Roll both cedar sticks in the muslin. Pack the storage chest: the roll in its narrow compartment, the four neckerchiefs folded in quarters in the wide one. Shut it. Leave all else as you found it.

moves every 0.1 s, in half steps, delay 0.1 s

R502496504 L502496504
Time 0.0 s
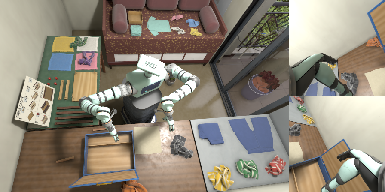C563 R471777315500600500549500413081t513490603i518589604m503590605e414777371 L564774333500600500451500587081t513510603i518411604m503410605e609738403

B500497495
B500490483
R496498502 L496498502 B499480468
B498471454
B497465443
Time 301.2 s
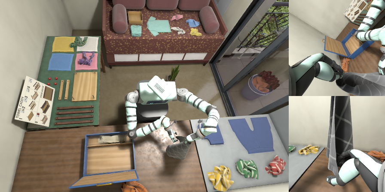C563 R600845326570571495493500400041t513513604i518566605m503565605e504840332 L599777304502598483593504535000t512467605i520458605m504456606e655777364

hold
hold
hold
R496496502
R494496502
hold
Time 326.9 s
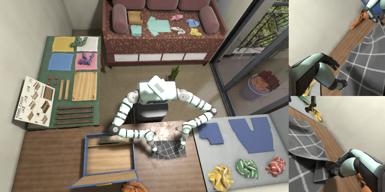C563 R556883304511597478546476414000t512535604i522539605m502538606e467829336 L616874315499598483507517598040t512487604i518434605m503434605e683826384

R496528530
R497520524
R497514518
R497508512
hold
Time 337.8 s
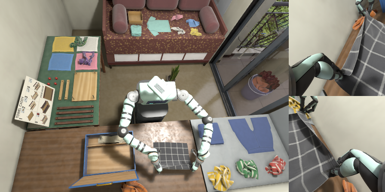C563 R562866262509598482545480413000t512535604i522539605m502538606e484818330 L633865267497600492538509592000t510468606i515459605m504455606e667823361

hold
hold
hold
R499498514 L499496516498502500500
R498498528498498498500 L498498530e517494517
R500496544 L497498546498504502500
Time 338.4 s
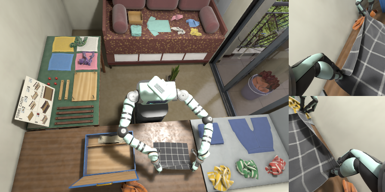C563 R562867263509598482545480413000t512535604i522539605m502538606e484818330 L633865268497600491538509592000t510468606i515459605m504455606e668823362

R499498554e480496505 L499500558498506502500
R499504556498498500500 L501504562498508502500
R499508554498498498500 L501510560498508502500
R499514554 L499516556500506502500
R499518554498500500500 L499520556500506502500
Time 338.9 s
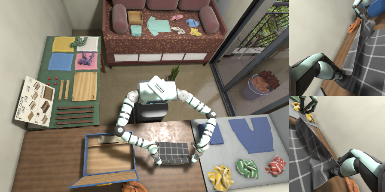C563 R562868277511597480546477415000t512535604i522539605m502538606e476819332 L633867283495599489543513589000t510468606i516459605m504455606e679822376

R497520554498498500500 L499522556498506502500
R499520556 L499524556498506502500
R499524554500500498500 L499528554500506502500
R497526550498500498500e494522506 L497530550500506502500
R497530546498498500500e496522504 L497534546498506500500
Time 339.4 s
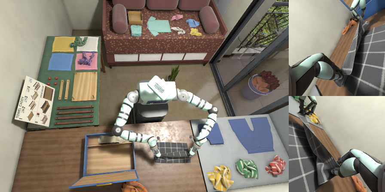C563 R562874291512597478547475415000t512535604i522539605m502538606e473824333 L633874297493599487547515587000t509468606i516459605m504455606e684822385

R497536546e498530506 L497536546498504500500
R498538544e498536506 L498538544500504502500
R498536542498498498500e498534508 L498538542500504502500
R498532536 L498534536498504500500
R498522528 L496524528498504500500
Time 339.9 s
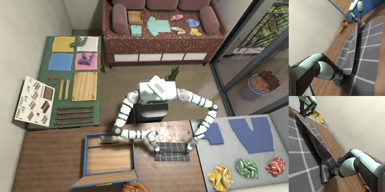C563 R562885304514596477548473416000t512535604i522539605m502538606e471834335 L633886309491599486551517584000t509468606i516459605m504455606e687824394

R499516520 L497516520
R497510512 L497510514
R498502508
hold
hold
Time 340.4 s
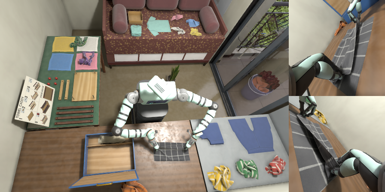C563 R562889307514596477548473416000t512535604i522539605m502538606e471836336 L633890313491598485552517584000t509468606i516460605m504455606e688825396

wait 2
Rt502514494i495492496m502496497 Lt505479493i501509496m500505497
Rt501501498i496502500m500506499 Lt504493497i501497500m499496499
Rt501485500i497518501m500518500 Lt503511499i502482501m499486500
Rt501479501i499522501m500525500 Lt503517500i501479501m500483500
Rt501477501i499519500m501520500 Lt502522499i501483500m500486500
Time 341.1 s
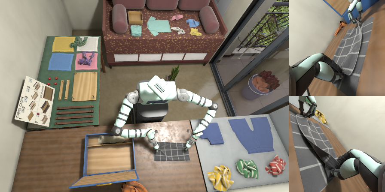C563 R562889307514596477548473416008t512529604i518549606m502550606e471836336 L633890313491599485552517584010t512471605i517450606m503447605e688825396

Rt500487500i499513499m501512499 Lt501513499i500488499m500490500
Rt500495499i499506499 Lt500506499i500494499
Rt500499500 Li500497500
hold
hold
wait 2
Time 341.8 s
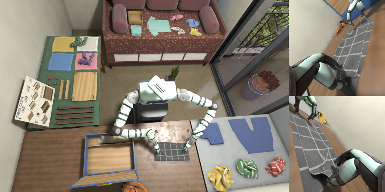C563 R562889307514596477548473416041t513512605i517566605m503566605e471836336 L633890313491599485552517584041t513488604i518434606m503434605e688825396

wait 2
R498494504 L498492504
R497484510 L498480506
R493474518 L494468502500498500500
R491470520502496502500 L486462495502492500500
R489472519504492504500 L475462487504486498500
R489476515506488504500 L467468480504478498500
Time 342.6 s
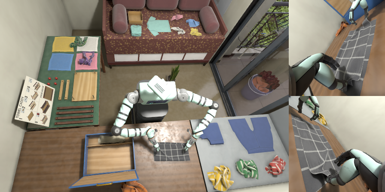C563 R561885310513597478549474417041t513512605i517566605m503566605e470834336 L632884313491599486550517585041t513488604i518434606m503434605e688823396

R487480513508488504500 L465470474504472498500
R487480513508488504500 L463472472506472498500
R487480513508486506500 L461472472506472496500
R489482513510486507500e490460499 L459474472504472496500
R489484513510486505500 L457476474504472498500
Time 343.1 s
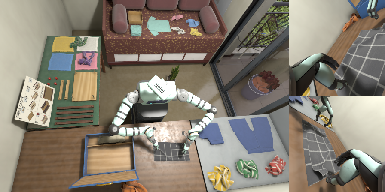C563 R558879314511598485560482422041t513512605i517566605m503566605e466826337 L622877306496599490528511595041t513488604i518434606m503434605e683827385

R487484511508484504500 L455480476504474498500
R487484511506484506500 L451482477504474498500
R489486511506484506500 L447484477504474498500
R489490511506484506500 L449488481504476500500
R491490510506488504500 L459490486502480500500
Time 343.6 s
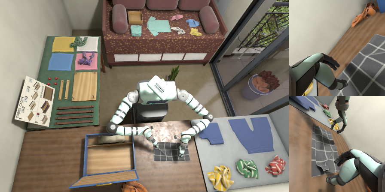C563 R555876318506600494573491432041t513512605i517566605m503566605e462816338 L608872298500600495500505600041t513488604i518434606m503434605e669831365

R494492508504490502500 L470492490502486500500
R496494506502492502500 L478494493502492500500
R498494506 L486494497500494500500
R500496504
hold
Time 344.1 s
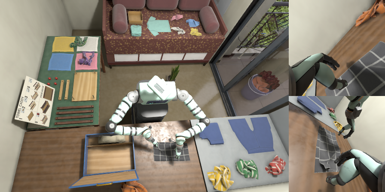C563 R553875319505600497577494437041t513512605i517566605m503566605e461814339 L602871295500600496490504599041t513488604i518434606m503434605e664831360

hold
L500498502
hold
hold
R502498502
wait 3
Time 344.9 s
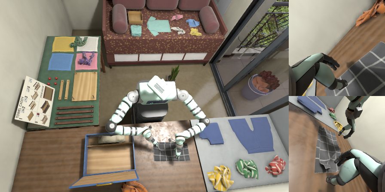C563 R553875319505600497577494437041t513512605i517566605m503566605e461814338 L602871295500600496490504599041t513488604i518434606m503434605e663831360

R506504502500502502500t500506500i500495500m500495500
R516512501502504502500
R524520497502508502500
R532526498502510502500t500505499i500498500m500499500
R534528498502512502500t500501499m500499500
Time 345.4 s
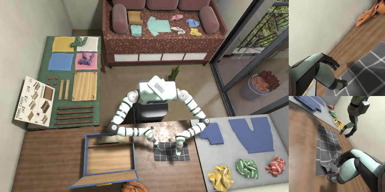C563 R559880318503600499574497433031t513518605i517561605m503562605e468818335 L602871295500600496490504599041t513488604i518434606m503434605e663831360

R532528500502512502500
R524532501500508502500t500498500
R514534503500504502500
R506532502
R500526502
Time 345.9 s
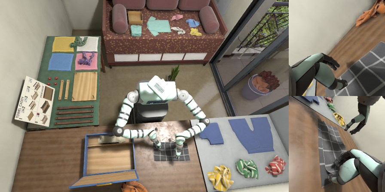C563 R564889318501600500569499428030t513518604i517561605m503561605e475824333 L602871295500600496490504599041t513488604i518434606m503434605e663831360

R498518504
R498510504
R498504502
hold
hold
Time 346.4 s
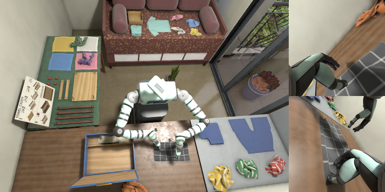C563 R564893318501600500569499428030t513518604i517561605m503561605e475829333 L602871295500600496490504599041t513488604i518434606m503434605e663831360

hold
R500498502
R500500502
R500504502
R498504502
R498504502
hold
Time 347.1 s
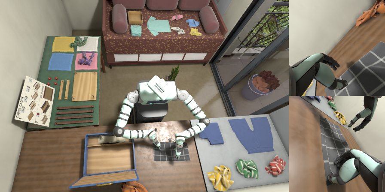C563 R564894318501600499569499428030t513518604i517560605m503561605e475829333 L602871295500600496490504599041t513488604i518434606m503434605e663831360

Rt500500501
Ri501501501m500500501
hold
R500504502t500505500i500496500m500496500
R502504500t500506500i500494500m500495500
R502504498i500494500m500495500
R502506498t500506500i500494500m500495500
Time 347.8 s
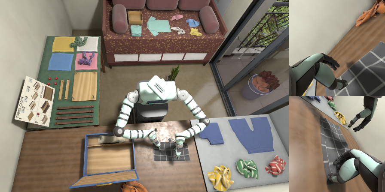C563 R564893318501600499569499428025t513520605i518558606m503558605e476829333 L602871295500600496490504599041t513488604i518434606m503434605e663831360

R502504498t500505500i500494500m500495500
R502504498t500506500i500494500m500495500
R502504498t500506500i500493500m500495500
R502504498t500507500i500493500m500495500
R502504498t500507499i500492499m500495500
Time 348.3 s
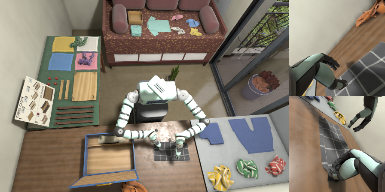C563 R565893317501600499569499428012t513526605i518550606m503551605e477829333 L602871295500600496490504599041t513488604i518434606m503434605e663831360

R502504498t500508499i500492499m500494500
R502504498t499507499i500492498m500494500
R504504498m500494499
Rt499502499i500495498m500494500
Rt500507498i499497499m500499499
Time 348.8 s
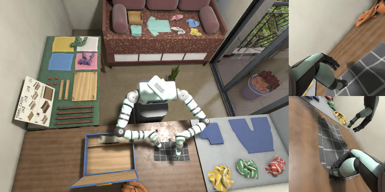C563 R566893316501600500569499428000t513531606i518542606m503542605e478829332 L602871295500600496490504599041t513488604i518434606m503434605e663831360

Rt501514495i499493497m501498498
Rt502520493i498490496m501497498
Rt502521492i498488495m500496498
hold
hold
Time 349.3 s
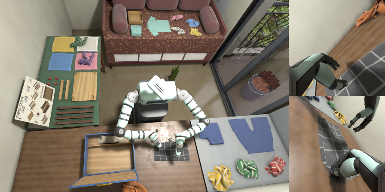C563 R566894316501600500569499428000t512536604i516540605m504540604e478829332 L602871295500600496490504599041t513488604i518434606m503434605e663831360

hold
hold
R498500500498496500500 L488498495502502500500t500494500i500506500m500505500
R498498502494490500500 L477500489502504500500
R498496502492482502500 L465502480502506498500i500505500m500505500
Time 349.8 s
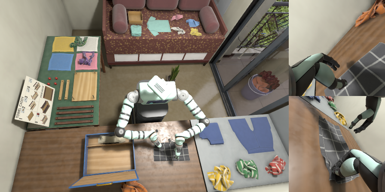C563 R566894316501600497572498431000t509537604i515540605m503540604e477829333 L600872294500600497491503600033t513484604i518438606m503438605e661832358

R500494502490478501500 L455502476500508500500t500497500m500501500
R500494504488476501500 L453504473500508500500t500492499i500506499m500503499
R500492506488476503500 L451504475502508500500t500499500i500502500m500501500
R500490504490478501500 L451504477502508500500i500499500e455502474
R500492502490478501500 L453508479500506500500e455502478
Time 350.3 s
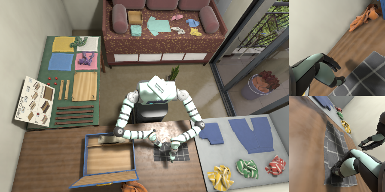C563 R566892316500599487585493448000t509537604i515540605m502541605e475827333 L587874286501600500499500600026t513479604i518442605m503440605e650833351

R500494502490480501500 L453514485
R500494504492484502500 L452518493
R500494504494486502500 L452522497
R500494502494484502500 L452524497
R500494502494484502500 L452524499
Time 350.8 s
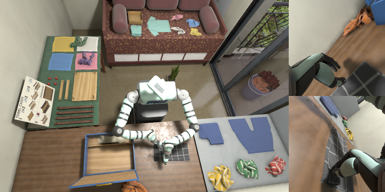C563 R566891316502598480593491464000t509537604i515540605m502541605e474825333 L573880283501600500500500600028t513481604i518440605m503440605e637836347

R498494502494486502500 L454524499
R500494504494490502500 L462530502
R502496504496492500500 L474536505
L488536505
L498530506
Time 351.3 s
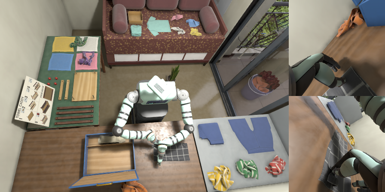C563 R566891316503597476596490473000t509537604i515540605m502541605e474824333 L565889283501600499500501600028t513481604i518440605m503440605e629841346

R500496502 L502522506
L502512504
L502504502
L502500502
hold
